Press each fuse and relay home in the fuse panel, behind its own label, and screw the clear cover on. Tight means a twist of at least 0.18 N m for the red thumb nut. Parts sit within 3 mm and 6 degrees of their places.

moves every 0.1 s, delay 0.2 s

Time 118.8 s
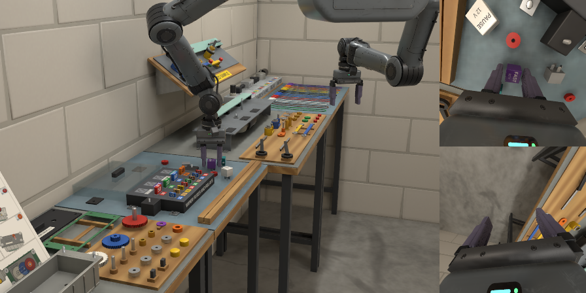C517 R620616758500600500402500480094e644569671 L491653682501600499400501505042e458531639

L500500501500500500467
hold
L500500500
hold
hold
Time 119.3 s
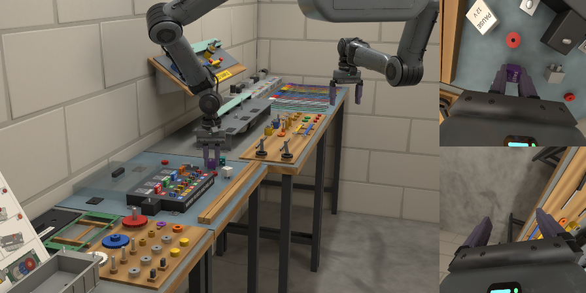C517 R620616758500600500402500480094e644569671 L491652682501600499400501505027e458531639

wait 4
L500484500
L498469498
L489465490500501500500e484474486
L482469478500503500500e482469479
L474475467500504500500
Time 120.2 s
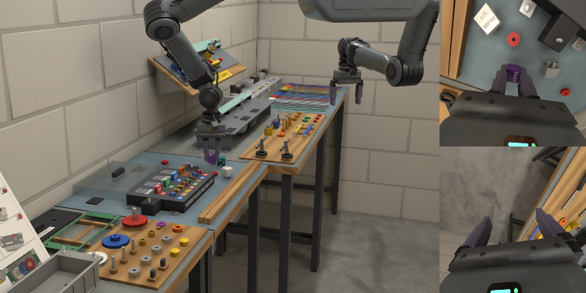C517 R620616758500600500402500480094e644569671 L491645682500600499400501505027e456527637

L468481460500505500500
L466488458500506500500
L466494458500506500500
L466498458500505500500
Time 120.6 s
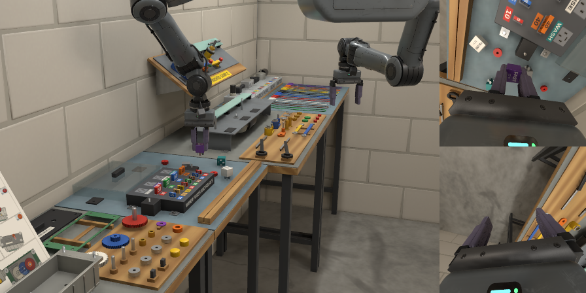C517 R620616758500600500402500480094e644569671 L480634669500600499401500510027e448513624

L465501458500505500500
L465503458500505500500
L466504458500505500500
L467505459500505500500
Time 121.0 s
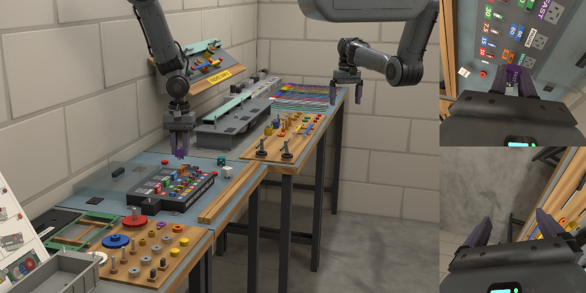C517 R620616758500600500402500480094e644569671 L464632650500600499402500519027e446501611

L470507462500505500500
L476511471500505500500
L483516479500505500500
L491516490500504500500
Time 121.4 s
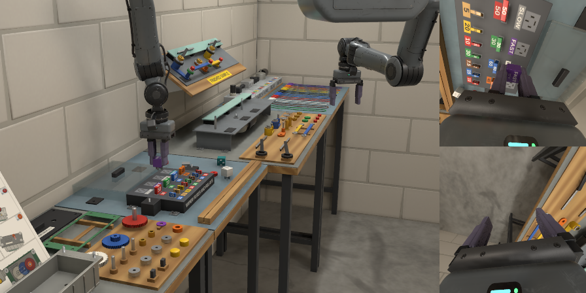C517 R620616758500600500402500480094e644569671 L450635632500600499404501527027e446495606

L498513497500503500500
L500508500
hold
hold
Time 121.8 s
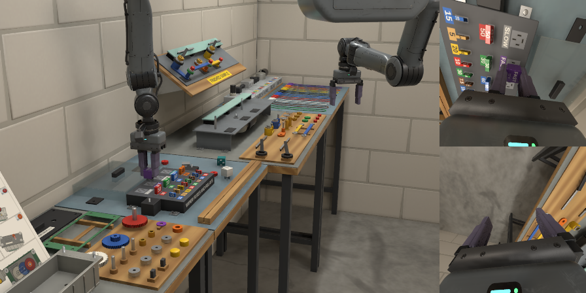C517 R620616758500600500402500480094e644569671 L445641626501600499406501533027e446499607

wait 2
L500501501
L500502501
L500505501
L500507500
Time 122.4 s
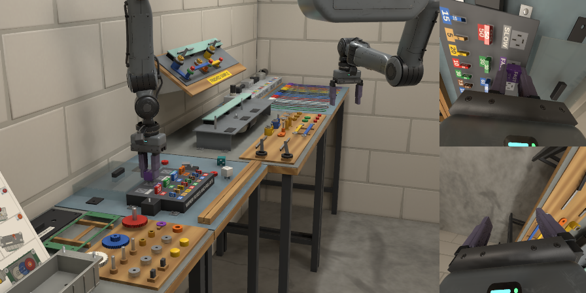C517 R620616758500600500402500480094e644569671 L445642626500600499406501533027e447500607

hold
hold
hold
L500504501
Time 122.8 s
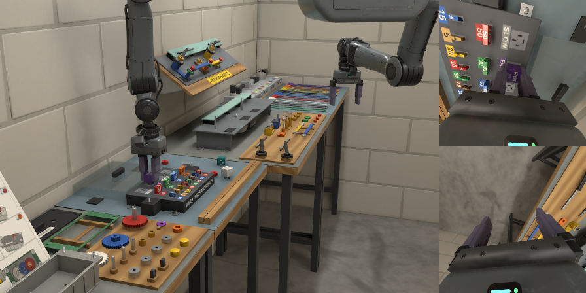C517 R620616758500600500402500480094e644569671 L445644626500600499406501533027e447501608

L500507501
L500511501
L500515501
L500513501
hold
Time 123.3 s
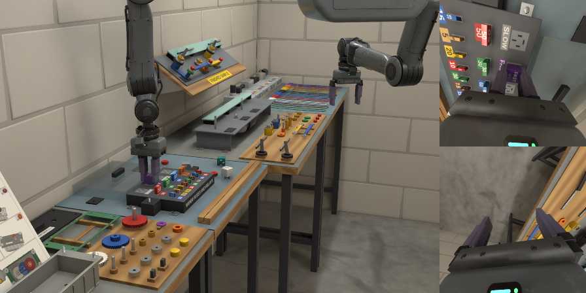C517 R620616758500600500402500480094e644569671 L445646626501600499406501533027e447503609

hold
L500505501
L500500501
L500498501
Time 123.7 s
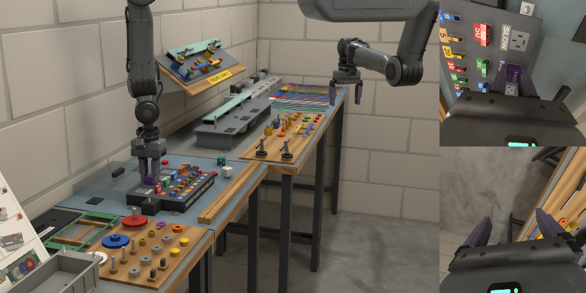C517 R620616757500600500402500480094e644569671 L445646626500600499406501533027e447503609

hold
hold
hold
L500498501500500500515
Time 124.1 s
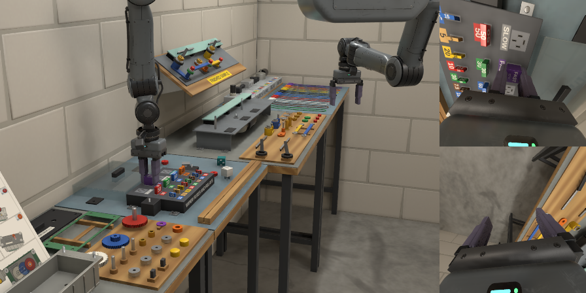C517 R620616758500600500402500480094e644570671 L445646626500600499406501533027e447503608

hold
hold
hold
hold
hold
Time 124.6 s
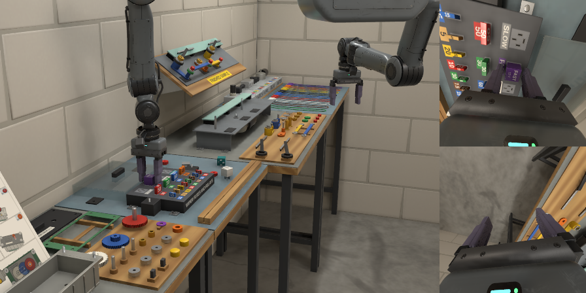C517 R620615758500600500402500480094e644569671 L445646627500600499406501533042e447503608

hold
L500487499
L502476501500499500500
L512480508500494500500
L528490516500487500500
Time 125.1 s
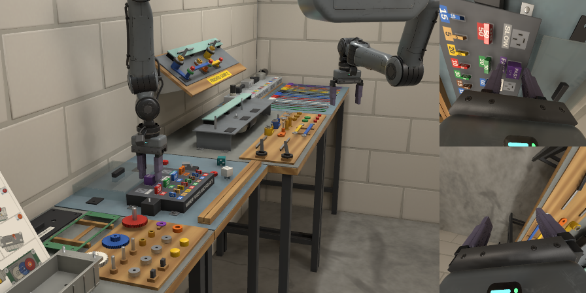C517 R620616758500600500402500480094e644569671 L445642627500600499406500533042e447500608

L542494525500481500500
L549494530500477500500
L553497532500475500500
L554502532500475500500
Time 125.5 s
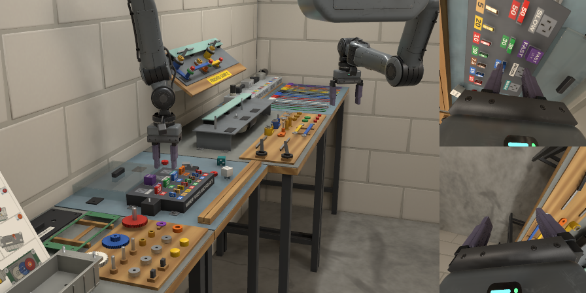C517 R620616758500600500402500480094e644569671 L459637635500600499401500511042e446497607

L554504533500475500500e503529524
L553504532500474500500
L550509531500474500500
L547514528499475499500
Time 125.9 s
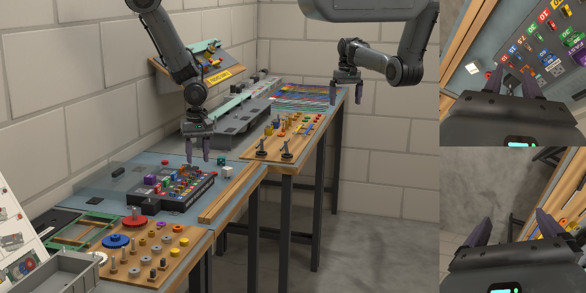C517 R620616758500600500402500480094e644569671 L483637649500600500404500472042e447507614

L538513522500476499500
L526510516500477500500
L512509508500482500500
L504508502500487500500
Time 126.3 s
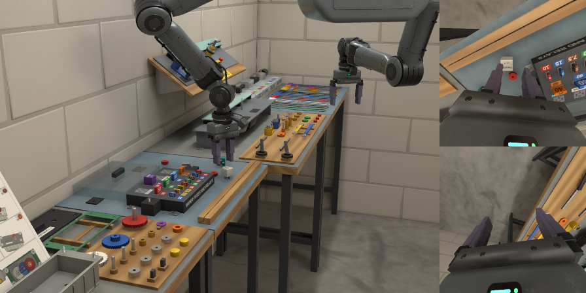C517 R620615758500600500402500480094e644569671 L502642661501600500421501439042e452522626

L500505500500493500500
hold
hold
hold
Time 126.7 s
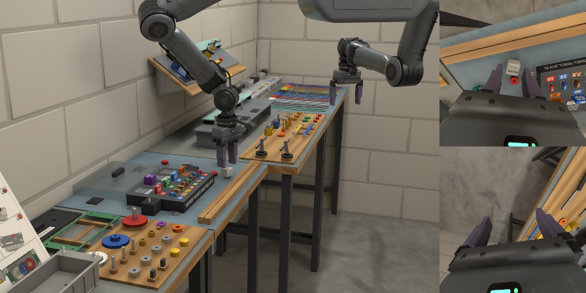C517 R620616758500600500402500480094e644569671 L504645662501600500432500427042e454527628

hold
L500508500500501500500
L499515500500502500500
L500517500
L500514500
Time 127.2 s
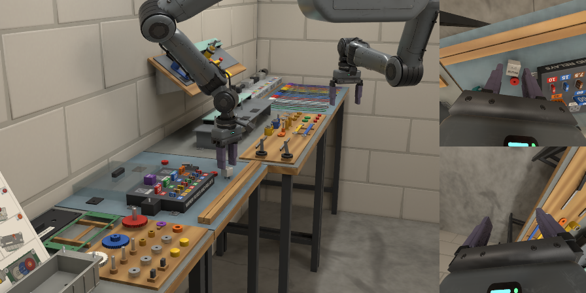C517 R620616758500600500402500480094e644569671 L504647662501600500431500427042e455528628

L500508500
L500503500
hold
L500500500500500500460
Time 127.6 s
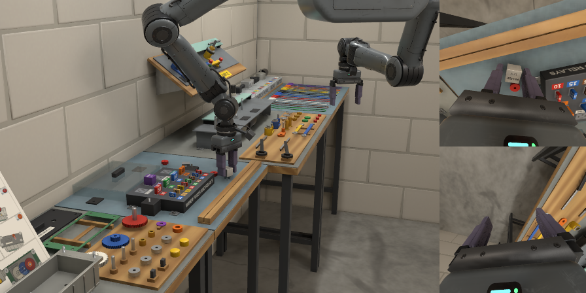C517 R620616758500600500402500480094e644569671 L504652662501600500431501428042e457531629

L500500500500500500460
L500500500500500500460
hold
L500500500500500500471
hold
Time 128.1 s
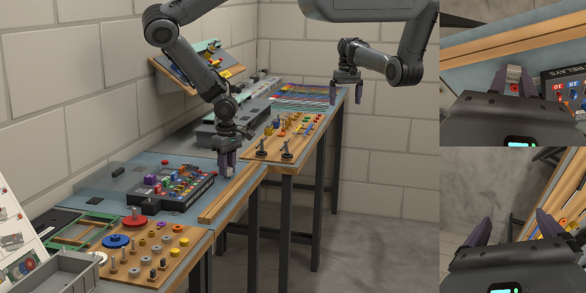C517 R620616758500600500402500480094e644569671 L504652662501600500431501428028e457531629

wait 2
L500484500e494489501
L498468499
L486464495500497500500
L475469490500495500500
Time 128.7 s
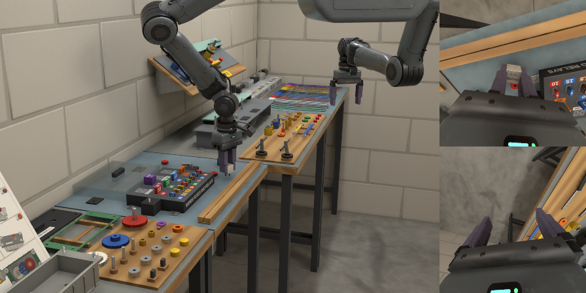C517 R620616758500600500402500480094e644569671 L504648662501600500431501428027e456529629

L463476484500493500500
L455482482500491500500
L452490480499491500500
L451497480500491500500
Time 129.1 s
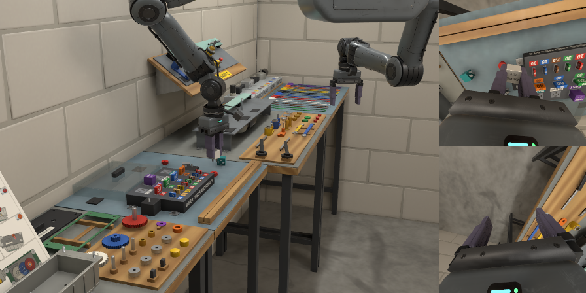C517 R620616758500600500402500480094e644569671 L491635657501600500437501422027e449515621

L451501481500491500500
L451502480500491500500
L454504481500491500500
L457506482500491500500
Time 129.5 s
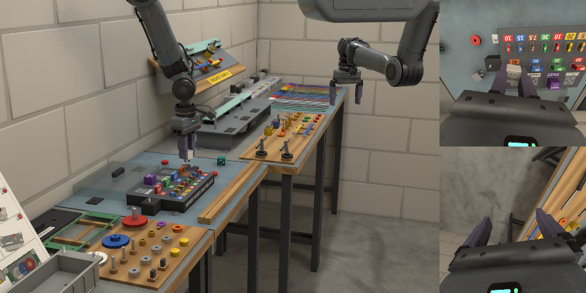C517 R620616758500600500402500480094e644569671 L469634648501600500449500414027e446503611

L466511486500491500500
L476516490500492501500
L488517495500494501500
L497514498500495500500
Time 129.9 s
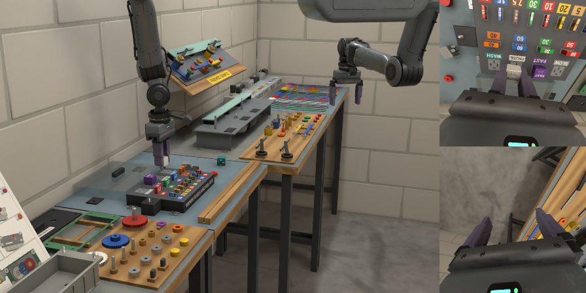C517 R620616758500600500402500480094e644569671 L452637641501600500461500408027e446499608

L500507500
hold
hold
L500500500
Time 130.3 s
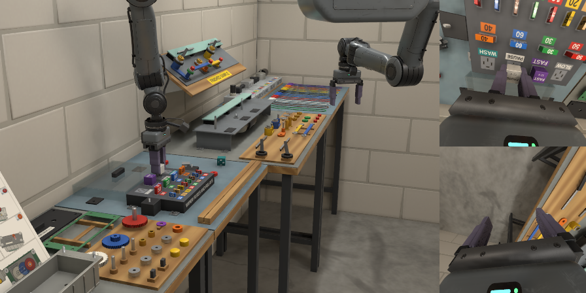C517 R620616758500600500402500480094e644569671 L450642640501600500467500406027e447503610

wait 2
L500501500
L499503500
L499505500
L500506500
L500504500
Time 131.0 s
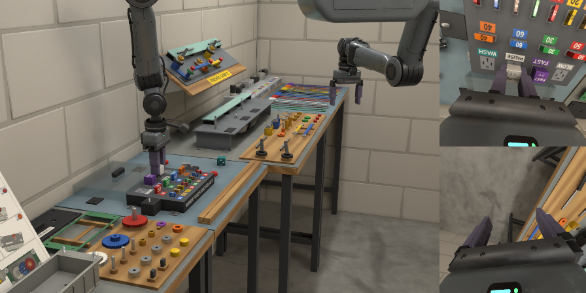C517 R620616758500600500402500480094e644569671 L450643640501600500467500406027e447504610

hold
hold
L500504500
L500507500
L500512500
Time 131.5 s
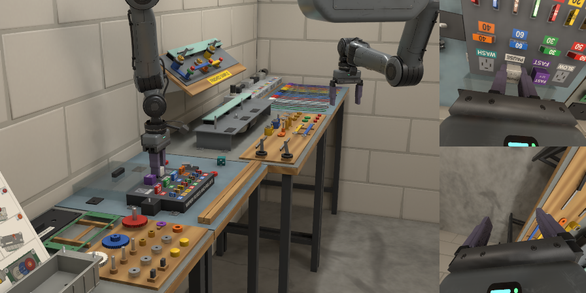C517 R620616758500600500402500480094e644569671 L450644640502600500466500406027e447505611

L500516500
L500513500
hold
hold
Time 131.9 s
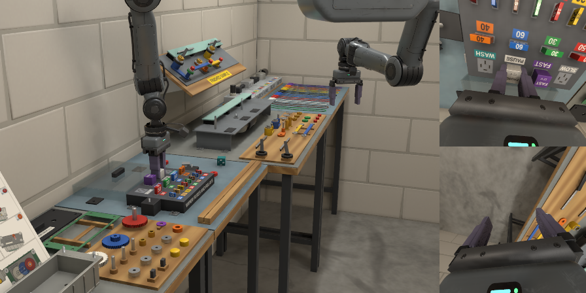C517 R619616758500600500402500480094e644569671 L450646640502600500466500406027e447507611

L500505500
L500500500
L500498500
hold
hold
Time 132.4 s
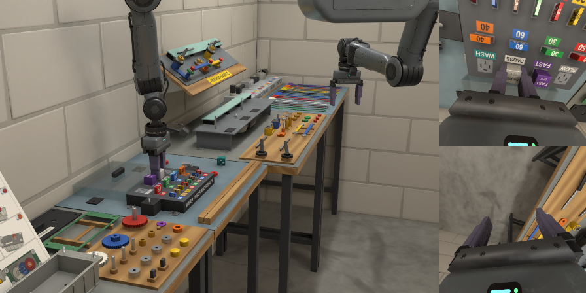C517 R620616758500600500402500480094e644570671 L450646640502600500466500406027e447507611

hold
L499498501500500500515
hold
hold
hold
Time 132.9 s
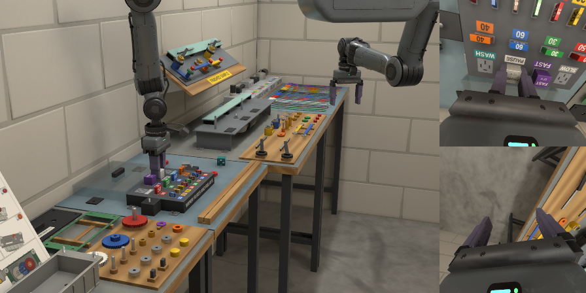C517 R620615758500600500402500480094e644569671 L450646640501600500466500406027e447507611

L500500499
hold
hold
hold
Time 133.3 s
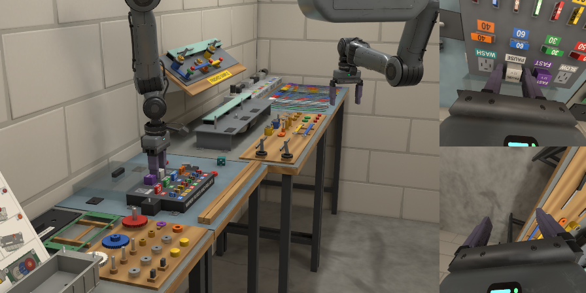C517 R620616758500600500402500480094e644569671 L450646640501600500466500406042e447506611

L500488500
L501477501500502500500
L501480505501513502500
L503489510502526503500
L506493516503538503500
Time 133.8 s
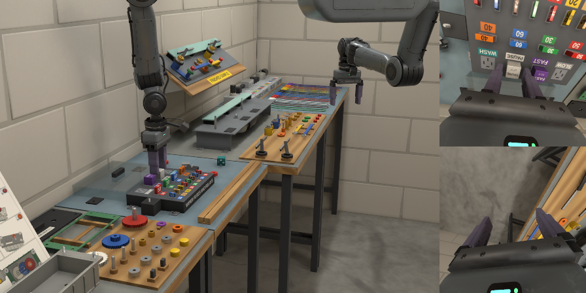C517 R620616758500600500402500480094e644569671 L450641640501600500465500406042e447502609

L506493520504547504500
L507494521505550503500
L508495520505550502500
L509496520505551502500
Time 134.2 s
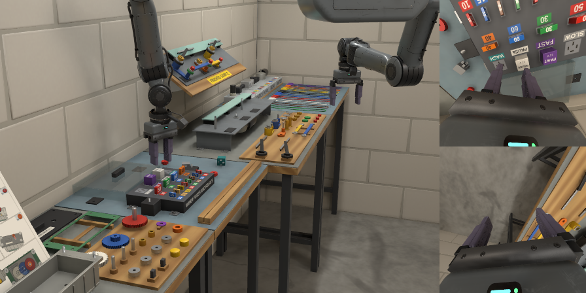C517 R620616758500600500402500480094e644569671 L452636646497600505421501438042e446500609

L509497520506551501500
L510497520506551499500
L510498519506551498500
L511499519505551497500
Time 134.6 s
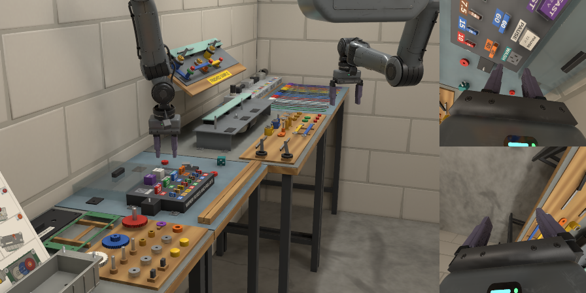C517 R620616758500600500402500480094e644569671 L456635655502599514401501511042e446500609

L511499518504551496500e500509514
L511499518504551495500e500510520
L509500517503551495500e502515523
L510501515501551494500
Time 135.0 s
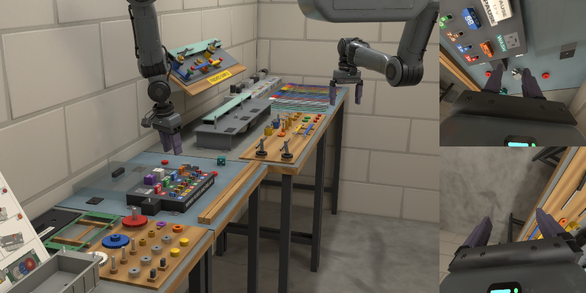C517 R620616758500600500402500480094e644569671 L461634663518597513438501578042e446503613

L510502514500551494500
L509503515499551494500
L508503514498551495500
L507504515497551495500
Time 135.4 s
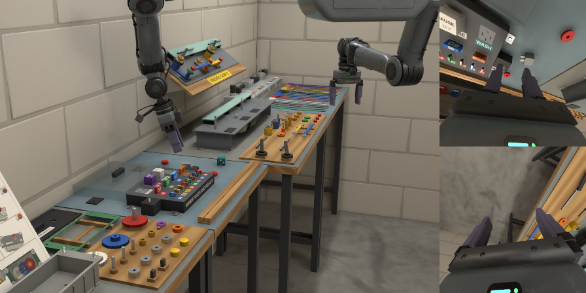C517 R620616758500600500402500480094e644569671 L465634671531595496511501599042e448511625

L505505514496551496500e521512557
L504506514496549497500
L502506514495545498500
L501506511496536499500
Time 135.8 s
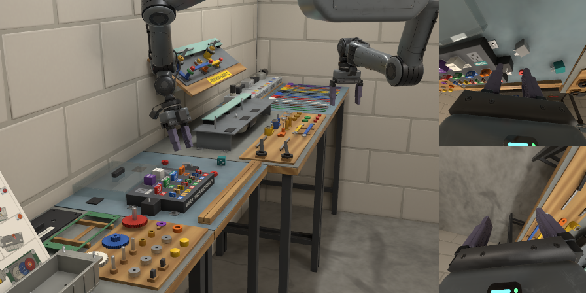C517 R620616758500600500402500480094e644569671 L468636677525592469578500563042e455519648

L501506508497526499500
L499507503498514500500
L501508501
hold
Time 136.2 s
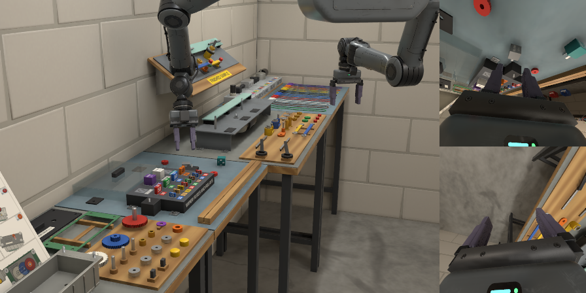C517 R620616758500600500402500480094e644570671 L469638682505589454599500512042e465522665

hold
L499500500
hold
hold
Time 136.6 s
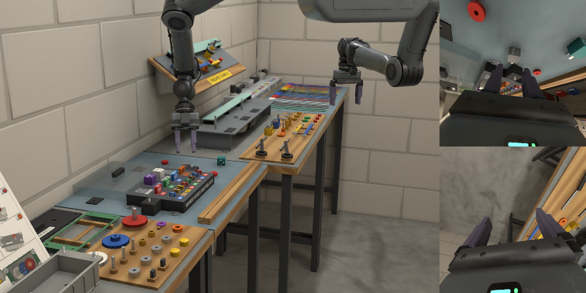C517 R620616758500600500402500480094e644570671 L469640682504589454600500508042e467524666

hold
L500512500
L500524500500501500500
L501526499
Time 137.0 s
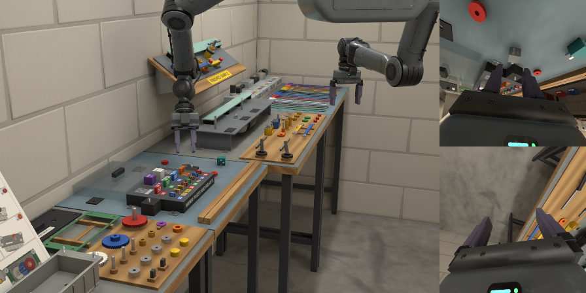C517 R620616758500600500402500480094e644570671 L469641682504589454600500509042e467524666

L500522500
L499516500
L500511500
L500507500
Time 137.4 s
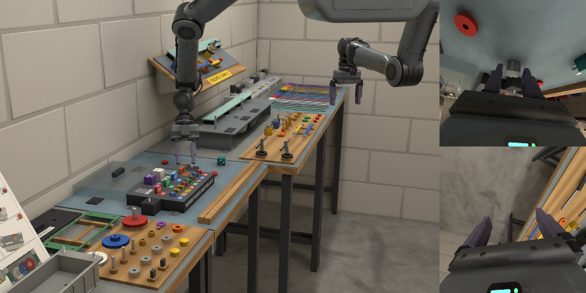C517 R620616758500600500402500480094e644570671 L469651682503589454600500508042e475531669

L500504501
hold
hold
L500500500500500500460
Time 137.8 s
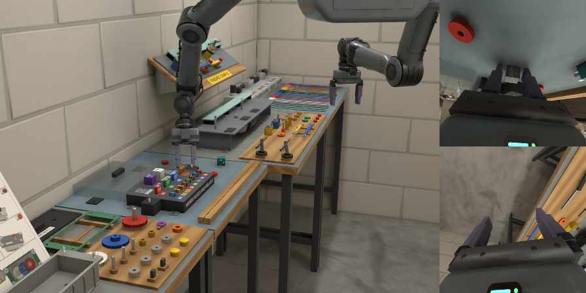C517 R620616758500600500402500480094e644570671 L469654682503589454600500508042e478534670

L500500500500500500460
L500500500500500500460
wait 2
L500500500500500500467
hold
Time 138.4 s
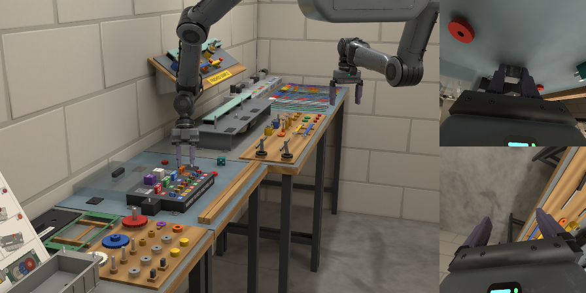C517 R620616758500600500402500480094e644570671 L469654682503589454600500508028e478534670

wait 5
L500490500
L500482501502500500500
L499487506511503501500
L501496512521506501500
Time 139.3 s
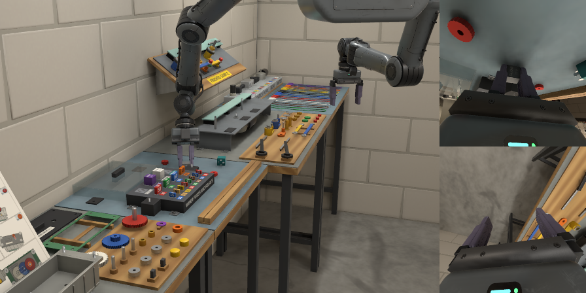C517 R620616758500600500402500480094e644570671 L469653682503589454600500507027e477533670

L503499519531508500500
L504498525538509498500
L505497527541510497500
L506497526541510496500
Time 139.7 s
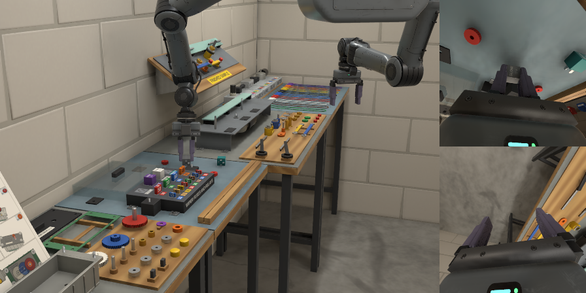C517 R620616758500600500402500480094e644570671 L469649688499598482600501499027e460523655

L507496525540510494500e493507454
L505495525540510493500e502518465
L503495523540510492500
L505495522538510491500
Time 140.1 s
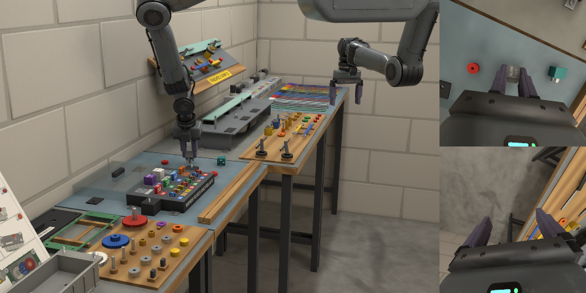C517 R620616758500600500402500480094e644569671 L472648699507591540599499484027e452520633

L506496516531509492500
L505498510523507494500
L503504504514504497500
L502511501505501499500
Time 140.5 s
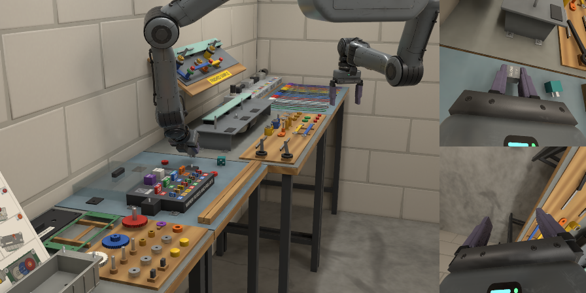C517 R620616758500600500402500480094e644569671 L474645709525557578595499470027e459534628

L501509500
hold
hold
hold
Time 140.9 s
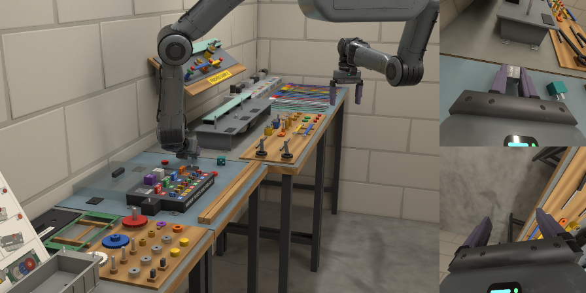C517 R620616758500600500402500480094e644569671 L475648710529546584594500467027e466544628

hold
L500502500
L500504500
L500504500
L500502500
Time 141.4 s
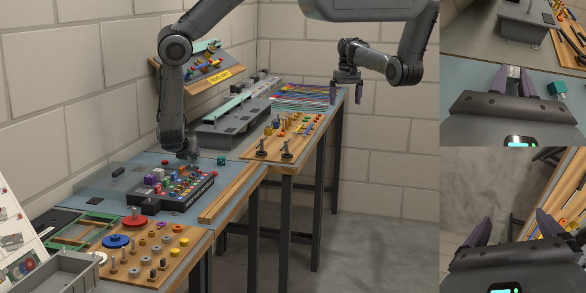C517 R620616758500600500402500480094e644569671 L474649710529546584594500467027e467545628

hold
hold
hold
L500501500500500500510
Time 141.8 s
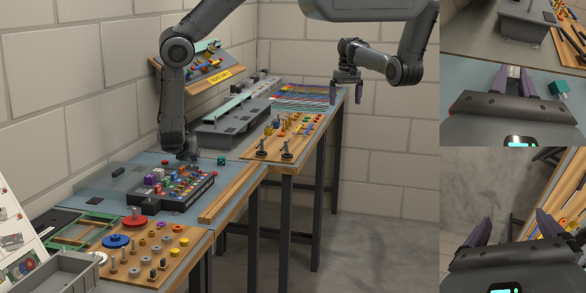C517 R620616758500600500402500480094e644569671 L475649710529546584594500467027e468546629

hold
hold
hold
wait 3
L500500500
